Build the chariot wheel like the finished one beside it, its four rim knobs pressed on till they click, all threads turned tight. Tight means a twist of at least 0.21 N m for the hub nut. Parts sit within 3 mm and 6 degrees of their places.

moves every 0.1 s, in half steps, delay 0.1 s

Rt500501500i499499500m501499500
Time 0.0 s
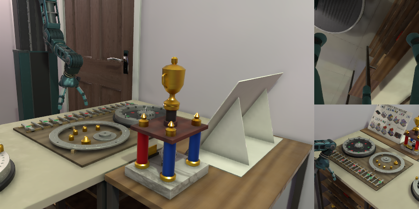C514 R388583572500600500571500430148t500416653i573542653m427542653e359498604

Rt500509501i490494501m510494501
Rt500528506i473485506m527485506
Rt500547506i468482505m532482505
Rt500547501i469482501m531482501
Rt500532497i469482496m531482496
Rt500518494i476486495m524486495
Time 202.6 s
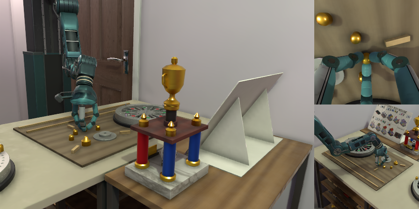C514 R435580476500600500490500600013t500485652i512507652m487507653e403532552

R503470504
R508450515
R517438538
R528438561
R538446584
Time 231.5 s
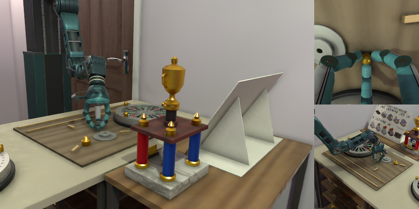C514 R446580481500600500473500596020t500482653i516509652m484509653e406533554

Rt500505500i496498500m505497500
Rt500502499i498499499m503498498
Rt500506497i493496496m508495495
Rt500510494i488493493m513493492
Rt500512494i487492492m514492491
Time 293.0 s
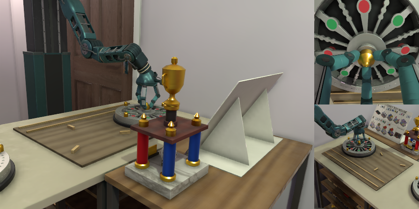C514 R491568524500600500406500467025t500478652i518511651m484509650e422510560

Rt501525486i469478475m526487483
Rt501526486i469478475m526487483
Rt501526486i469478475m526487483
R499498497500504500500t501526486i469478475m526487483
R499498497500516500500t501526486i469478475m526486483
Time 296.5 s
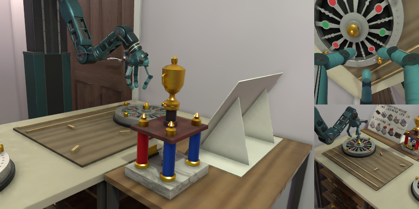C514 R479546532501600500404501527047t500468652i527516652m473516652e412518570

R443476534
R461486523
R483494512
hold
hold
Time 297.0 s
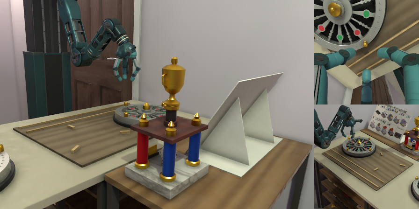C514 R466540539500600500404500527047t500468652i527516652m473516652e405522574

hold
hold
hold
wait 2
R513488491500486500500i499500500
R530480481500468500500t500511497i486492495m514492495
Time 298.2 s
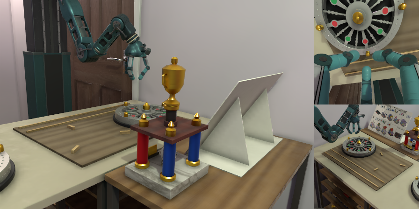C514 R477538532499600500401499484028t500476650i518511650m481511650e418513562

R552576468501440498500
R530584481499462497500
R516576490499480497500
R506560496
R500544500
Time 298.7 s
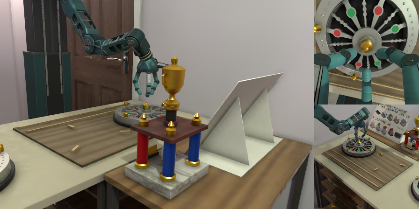C514 R492555524500600500425500434042t500471653i525515652m475515652e428504553

R497524501
hold
hold
hold
R501508498t500502500i499499500m501499500
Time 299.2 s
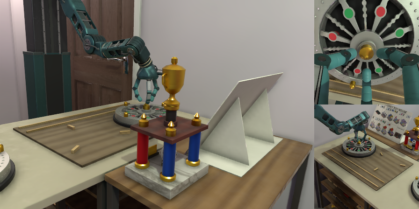C514 R492561524500600500425500434042t500471653i525515652m475515652e427504554

R503516499t500510497i488493496m512493496
R502522501t500502500i498499500m501499500
R500524500t500508497i491495496m509495496
R500522500t500496501i504502502m496502502
R500516500t500497501
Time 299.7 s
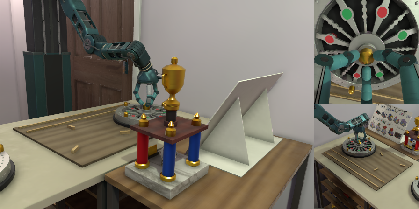C514 R492566524500600500425500434026t500478651i518510650m482511650e428504553

Rt500495502
R500504500m497502501
Rm499501500
hold
Rt500503500i498499500m503499500
Rt500505500i496497500m504498500
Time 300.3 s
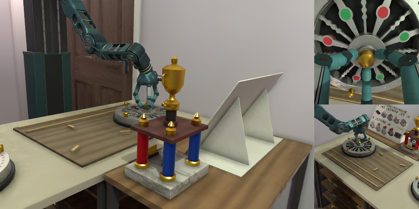C514 R492567524500600500425500434037t500473653i523513652m477513652e428504553

Rt500505500m504498500
Rt500505500i495497500m504498500
Rt500500499i498499500m501500500
Rt500511495i487493493m513493493
Rt500521489i475486484m525486484
Rt500525487i472484480m529483481
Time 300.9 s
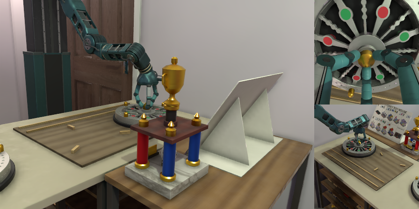C514 R492567524500600500425500434027t500478652i518510652m481511652e428504553

Rt500523488i473484481m527484482
Rt500524487i471484480m529483481
R500498500t500526485i469482477m531482478
R500498500500506500500
R500498500500512500500
R500498500500524500500t500526486
R500498500500536500500
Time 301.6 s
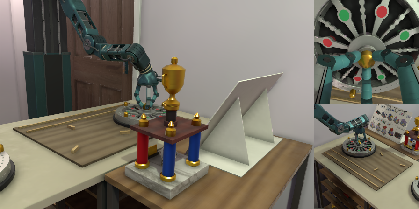C514 R492568524500600500422500438025t500480651i517510651m481511651e427504554

R500498500500542500500
R500498500500542500500
R499498502500534500500
R498498504500524500500i471483479
R501498503498518499500
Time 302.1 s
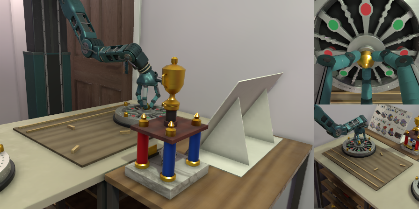C514 R492568523500600501406500465025t500479652i516509651m481511651e424509557

R501498503498516499500
R499498502500514500500
R499498502500514500500
R499498502500510500500
hold
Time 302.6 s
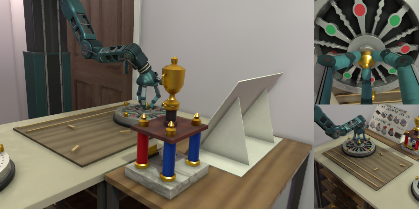C514 R492568523500600500403500476024t500480652i517510651m481511651e422510559

hold
R499498502500508500500
R499498502500516500500
R499498502500520500500
R499498502500518500500
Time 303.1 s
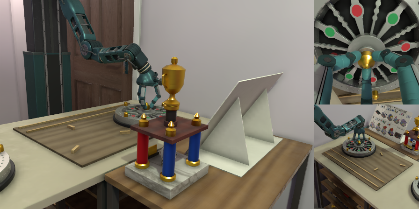C514 R492568523500600500401500483024t500480652i517510651m481511651e422511560

R499498502500514500500
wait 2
Rt500520490i476487485m525485485
Rt500507497i491495496m509494496
Rt500499500i500500501m499500500
Rt500499500i501500500
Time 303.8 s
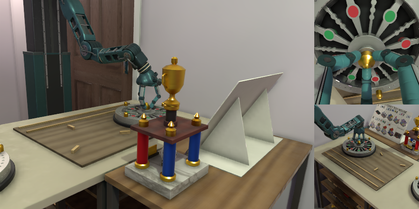C514 R492568524501600500401501489026t500479652i518510652m481511652e421511561

Rt500499500m499501500
Rt500498500i501500499m498501500
Rt500494500i505503499m495503500
Rt500492500i508505500m494504500
hold
Ri504502500
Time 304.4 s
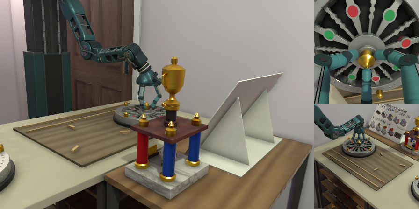C514 R492568524500600500400500490036t500474652i522513652m476514652e421512561

hold
hold
R500494500
R498476499
R497454501
R484432510
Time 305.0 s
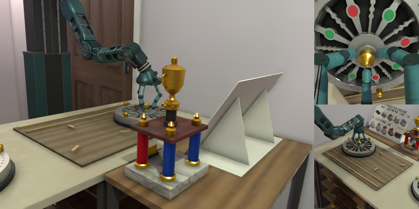C514 R492566524500600500400500490046t500469652i527516652m473516652e421512561

R464418522
R440422535
R424432545
R419448549501500503500
R426460545
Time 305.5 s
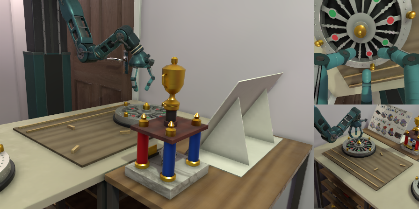C514 R481547530501600500400501490046t500469652i527516652m473516652e415516565

R436472539
R449480530
R471490517
hold
hold
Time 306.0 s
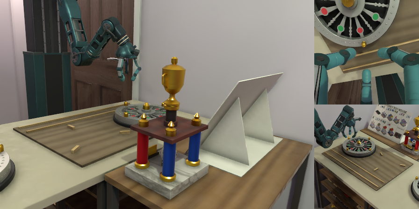C514 R466540539501600500400501490046t500469652i527516652m473516652e406520571

hold
hold
hold
hold
hold
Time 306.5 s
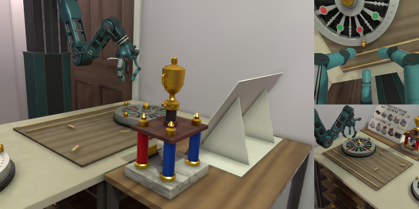C514 R466540539500600500400500490046t500469652i527516652m473516652e407520571

hold
hold
hold
hold
hold
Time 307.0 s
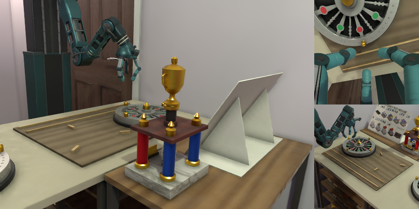C514 R466540539500600500400500490046t500469652i527516652m473516652e407520571

done
